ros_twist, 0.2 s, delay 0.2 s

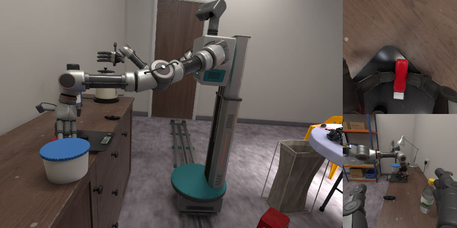R 669 2 309, 0 100 -7, 99 1 11, 126, tips 0 -75 145, 23 74 147, 0 74 147, -23 74 147. L 726 573 20, 17 20 -96, 64 -77 -5, 20, tips 0 21 128, 23 -100 131, 0 -17 130, -23 -100 131. Camera 361 1258 372, -8 -95 -30, -100 5 8

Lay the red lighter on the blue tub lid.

right_twist: {linear: {x: 0.000, y: 0.000, z: 0.000}, angular: {x: 0.00, y: 0.00, z: 0.00}}
right_gripper: {position: 0.126}
right_thumb: {thumb_x: 0.000, thumb_y: 0.000, thumb_z: 0.000}
right_index: {index_x: 0.000, index_y: 0.000, index_z: 0.000}
right_middle: {middle_x: 0.000, middle_y: 0.000, middle_z: 0.000}
right_ring: {ring_x: 0.000, ring_y: 0.000, ring_z: 0.000}
left_twist: {linear: {x: -0.010, y: -0.007, z: 0.086}, angular: {x: 0.00, y: 0.00, z: 0.00}}
left_gripper: {position: 0.003}
left_thumb: {thumb_x: 0.000, thumb_y: 0.000, thumb_z: 0.000}
left_index: {index_x: 0.000, index_y: 0.006, index_z: 0.007}
left_middle: {middle_x: 0.000, middle_y: 0.000, middle_z: 0.000}
left_ring: {ring_x: 0.000, ring_y: 0.007, ring_z: 0.006}
